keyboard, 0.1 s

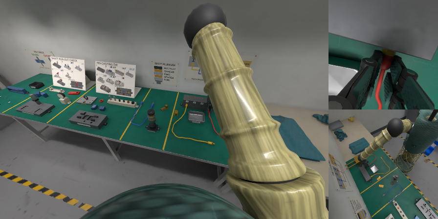R 355 616 659, 1 100 -1, 97 -1 -25, 15. Base. Camera 673, 0 68 73, 100 0 0

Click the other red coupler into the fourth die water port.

> x15
